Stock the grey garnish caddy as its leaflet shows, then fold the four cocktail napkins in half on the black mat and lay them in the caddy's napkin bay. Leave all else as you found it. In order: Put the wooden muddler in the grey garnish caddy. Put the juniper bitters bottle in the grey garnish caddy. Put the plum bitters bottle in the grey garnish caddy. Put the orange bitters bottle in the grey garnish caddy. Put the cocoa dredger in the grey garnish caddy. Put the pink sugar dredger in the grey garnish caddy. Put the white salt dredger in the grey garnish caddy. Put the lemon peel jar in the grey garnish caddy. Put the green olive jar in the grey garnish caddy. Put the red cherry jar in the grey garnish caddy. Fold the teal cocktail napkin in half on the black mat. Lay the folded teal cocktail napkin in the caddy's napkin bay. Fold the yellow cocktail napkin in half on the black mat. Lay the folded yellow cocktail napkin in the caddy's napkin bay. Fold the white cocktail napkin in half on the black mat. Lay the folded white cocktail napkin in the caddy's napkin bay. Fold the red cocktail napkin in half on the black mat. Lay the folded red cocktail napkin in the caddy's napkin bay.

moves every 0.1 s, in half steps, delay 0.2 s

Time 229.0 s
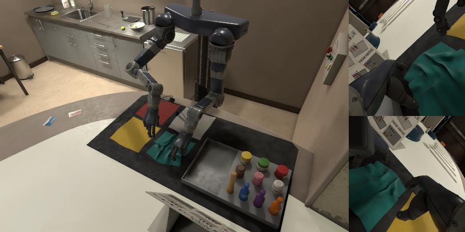C543 R466725462500600499477499403075t515502625i524592626m506592625r490540566l478539560e429679555 L501739434499600499560501580087t515503624i523403625m506399625r490459566l478461559e558711518

L501518504t500497500m500505500
L499518504m500505500
L499516504t500494500m500501500
L501514504t500499500m500502500
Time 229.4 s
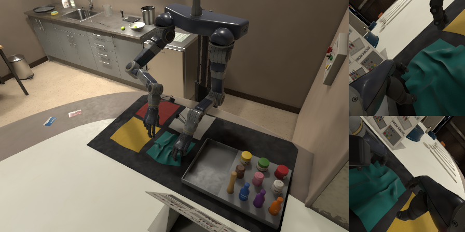C543 R466725462500600499477499403075t515502625i524592626m506592625r490540566l478539560e429679555 L501743435499600499560502580069t515495625i523412625m506410625r490459566l478461559e559711519

Lt500497500i500503500m500502500
Lt500502500i500501500m500501500
hold
Li500499500
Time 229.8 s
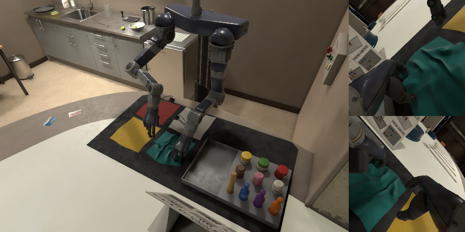C543 R466725462500600499477499403075t515502625i524592626m506592625r490540566l478539560e429679555 L502746435499600499560502580065t515493625i523414625m506413625r490459566l478461559e559711520

hold
hold
L500498502
L497498504
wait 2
L502500502
hold
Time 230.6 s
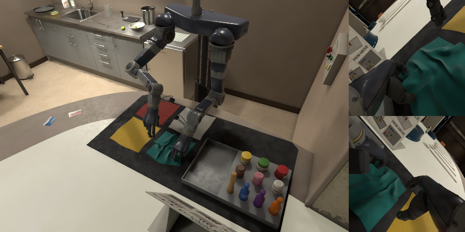C543 R466725462500600499477499403075t515502625i524592626m506592625r490540566l478539560e429679555 L501746435499600499560502580066t515493625i523413625m506412625r490459566l478461559e559711520

hold
L502502502
L502504502
L500504502
L500504502
hold
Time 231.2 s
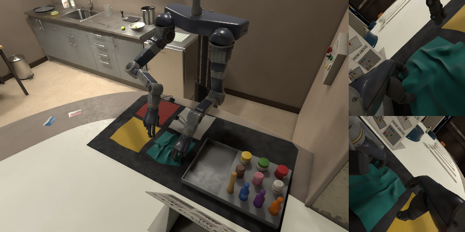C543 R466725462500600499477499403075t515502625i524592626m506592625r490540566l478539560e429679555 L501746435499600499560502580066t515493625i523413625m506412625r490459566l478461559e559711520

L502504502
Lt501500500
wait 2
L502506502498502500500t501499500
hold
L501506504500500500500
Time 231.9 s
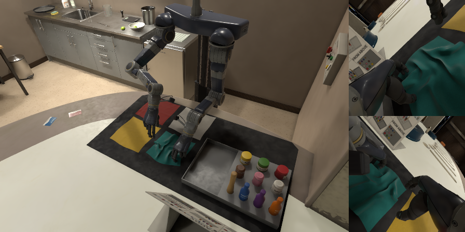C543 R466725462500600499477499403075t515502625i524592626m506592625r490540566l478539560e429679555 L501746435499600499560501580067t515494625i523413625m506412625r490459566l478461559e559711520

hold
hold
L502504502t501503500i500495500m500496500
L500504500t501513500i500487500m500485500
Lt501521498i500485500m500476499
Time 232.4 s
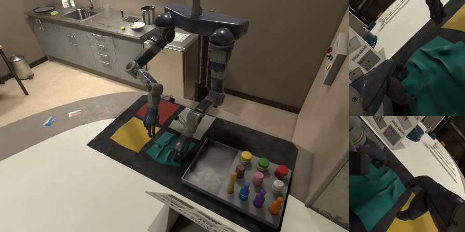C543 R466725462500600499477499403075t515502625i524592626m506592625r490540566l478539560e429679555 L501746435499600499561501580067t515494624i523413625m506412625r490459566l478461559e559711520

L500506500t501522495m500485499
L500504498t501517494i500494499
L498502498t500509496
L499502496t499498501m500498500
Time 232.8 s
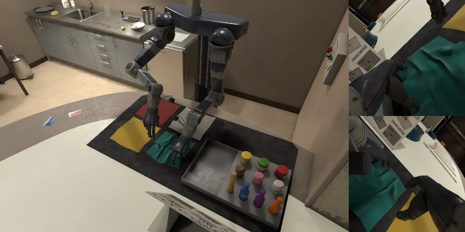C543 R466725462500600499477499403075t515502625i524592626m506592625r490540566l478539560e429679555 L501747434499600499561502579096t516515622i523397625m506394625r490459566l478461559e559711519

L497504495t499493503
L497504495
L497504495
L497504495t500498501m500496500
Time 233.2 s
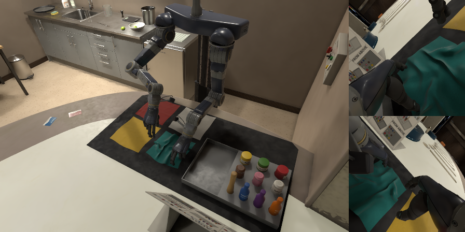C543 R466725462500600499477499403075t515502625i524592626m506592625r490540566l478539560e429679555 L500747433499600498561502579096t515514622i523396625m506395625r490459566l478461559e558711518

L497504495t500497501
L497504495m500495500
L497506495t500496501
L497506495
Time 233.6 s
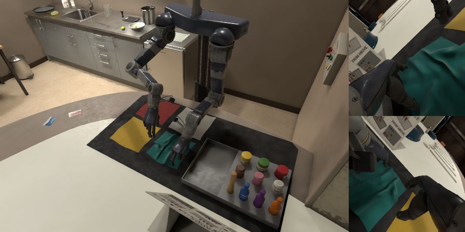C543 R466725462500600499477499403075t515502625i524592626m506592625r490540566l478539560e429679555 L499747432499600498561502579096t515514622i523396625m507396625r490459566l478461559e558711517

Lm500494500
L500504498
Lm499493500
hold
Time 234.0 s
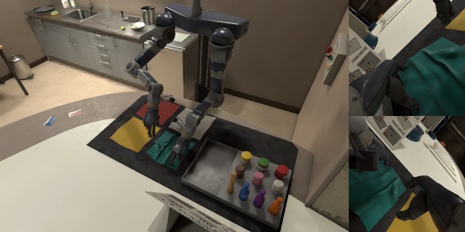C543 R466725462500600499477499403075t515502625i524592626m506592625r490540566l478539560e429679555 L499747431499600498561502579096t515512623i523396625m507395626r490459566l478461559e557711516

Lm499494499
Lt500498500
hold
Lt500497500
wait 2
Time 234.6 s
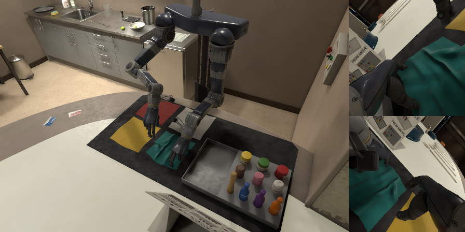C543 R466725462500600499477499403075t515502625i524592626m506592625r490540566l478539560e429679555 L499747431499600498561502579096t515510623i523396625m506392625r490459566l478461559e557711516

Lm500497499
Lt501498500m500498499
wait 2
Lm499499500
hold
Rt500498500i500502500m500502500 Lt500497502i500501500m499501500
R502504498t500495500i500505500m500505500 L500500500t500494503i500505501m500506501
R507510497500496500500m500505500e501496496 L502494502t500494502i500504500m500506501
R513518496498494500500e501498496 L502488502m500506500
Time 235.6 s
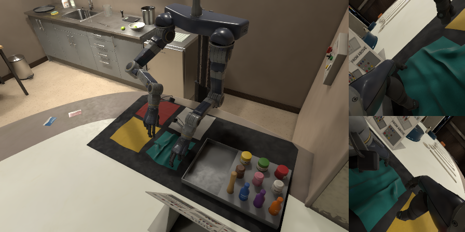C543 R466725462500600499477499403076t515502625i524592626m506592625r490540566l478539560e429679555 L499747431499600498561502579096t515509623i523397625m506392625r490459566l478461559e557711516

R515522495498492500500e505504495 L503482505m500505500
R517524497500490500500 L504480509500504500500i501496498m500505500
R515524497500490500500 L509486516500510500500i501493498m500501500
R513526496 L514492521500516500500t500489501i500497499m500505500r500500499l501500499
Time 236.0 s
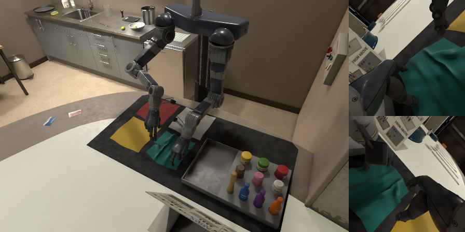C543 R468729461500600498481498402085t515497625i524597626m506597625r490540566l478539560e430680554 L499745431499600499561502579086t515503625i523405627m506400625r490459566l478461559e557711515

R511526498498496500500 L516496525500518500500t499500500i500496498m500501500r500501501l501500500
R508524500 L516498525500516500500t500503499i500498498
R502522502 L516498525500516500500i501496498r500500501l500500501
R502522502 L512500521502514500500
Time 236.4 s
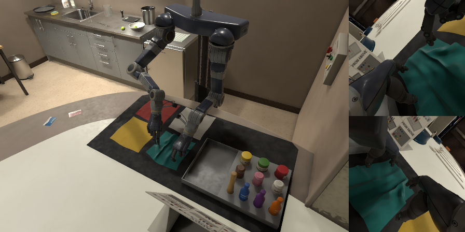C543 R472736460500600498487498401085t515497625i524597626m506597625r490540566l478539560e432682554 L502743436499600499570501572080t515499625i523404627m506404625r490460566l479461559e559711519

R500524502 L508506514502508500500
R500524502 L503510507500504500500i500496498
R502522502 L501512504t500494501i500494498m500502500r500500499
R502520502e503500496 L501512504t500487502i500498500m500506500r500500497l500500498
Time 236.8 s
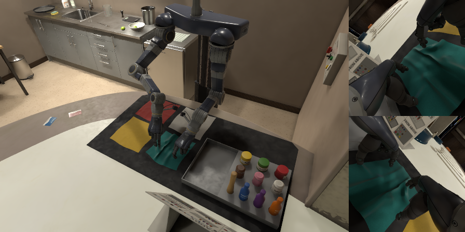C543 R472740459500600498487498401085t515497625i524597626m506597625r490540566l478539560e433684554 L504743439499600500575501566085t515504624i524405627m506403625r490460566l479461560e559711521

R502516502 L501510504t500501500i500496498m500499500r499500500l500501500
R500510502 L502506502r500500501l500500501
Li500500499l500500501
Lt500497500i500499500m500504500
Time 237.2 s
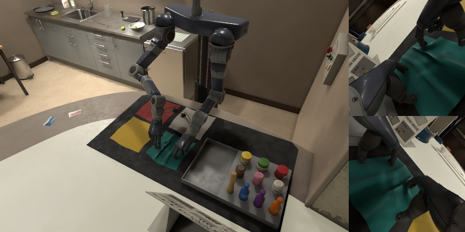C543 R472745459500600498487498401085t515497625i524597626m506597625r490540566l478539560e434684554 L504746439499600500576501565076t515496625i523403627m506406625r490460565l479461559e560711522

Lt500490501i500501501m500508500r500500497l501500497
Lt500493501i500500501m500506500
R500500502 L500500502t500496500i500501500r500500497
R500504502 L500502502t500499500r500500497l500500498
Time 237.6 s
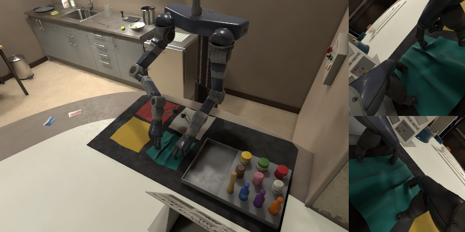C543 R472745459500600498487498401085t515497625i524597626m506597625r490540566l478539560e434685554 L504746439499600500576501565080t515499625i523401626m506407625r490460565l479461559e560711522

L500504502t500500499i500499499m500499500r500499498l500499498
R502502502 L500504502i500499499l500499499
R502502502 L500506502t500499500r500500501l500500501
R500504502 Lt500498500i500501500m500501500
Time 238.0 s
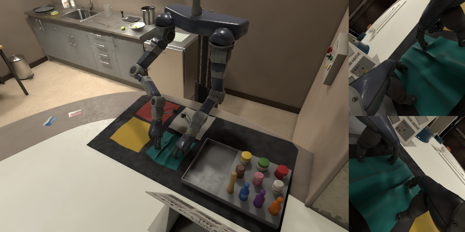C543 R472746459500600498487498401085t515497625i524597626m506597625r490540566l478539560e435685554 L504746439499600500576501565077t515498624i523402626m506410625r490459561l479460555e560711522

R500504502 Lr500500502l500500502
Rt500499500
R500506502
Lr500500501
hold
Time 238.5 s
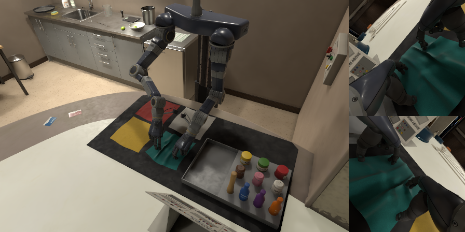C543 R472746459500600498487498401085t515497625i524597626m506597625r490540566l478539560e435685554 L504746439499600499576501565077t515499624i523403626m506410625r490459563l479460557e560711522

R499506504500500502500t501500499 Ll500501501
Rt501503500i500499500m500498500r500500499l501500499 L502506502
Rt501507501i500496500m500495500r500500497l501500497
Lr500500501
Rt500505501m500497500r500500497l500500497
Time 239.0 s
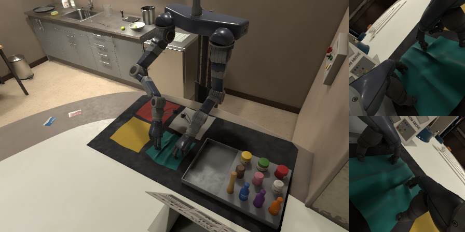C543 R472747459500600498487498401085t515497624i524597626m506597625r490540566l479539560e435685554 L504746439499600499576501565077t515499624i523403626m506411625r490459564l478461558e560711522

Rr500500497
Rt500503500i500501500r500501498l500501499
Rt500502500r500501500
Rt501512501i500496500m500496500 Lt500488501i500505501m500505500r500500499
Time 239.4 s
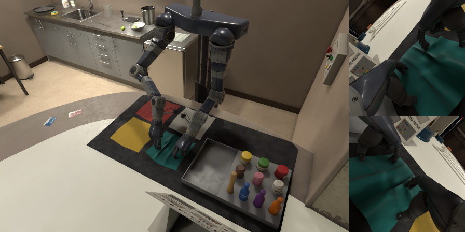C543 R472747460500600499487499401080t515498624i524593626m506593625r490541561l479540556e435685554 L504746439499600499576501565077t515499624i523403626m506411625r490459565l478461559e560711522

R500506500t501526500i499489500m500489499r500500499 Lt501475499i500512501m500511499r500500497l501499498
Rt502539497i499483500m500483498r500501498l500501498 Lt502462496i499518501m500517498
R498508500t503541495i499484499m500484497r500500497 L500508500t503461493i499517499m500516497r500500497l501499497
Rt504537492i499484498m500485497r500500497l500501498 Lt503469491i499518497m500515496r499500497
R497508495t504532489i499482496m500483497r499501497l500501498 Lt502482493i499521496m500514497l500500498
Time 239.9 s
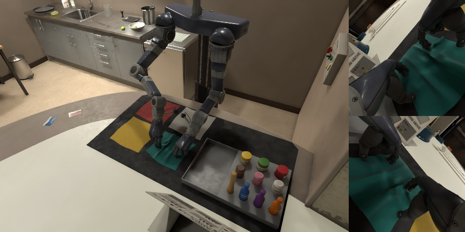C543 R472746460500600499487499401059t514508625i523583626m506582624r490541561l479540555e435685554 L504746440499600499576501565050t515482624i523413627m506421624r491459563l479460557e560711522

Rt502519492i499482496m500484497l500501498 Lt501488496i499520496m500513498r500500497l500500498
Rt501511496i499484496m500487498r500501498l500500498 L507508507t500492498i499518497m500511499l500500498
R500504508t500507498i499487497m499490498r500501499 Lt500494499i499514497m500509499r500499497l500499498
R500506508t500509497i499487497m499490498r500501499 Lt500492497i499513497m500510497l500499498
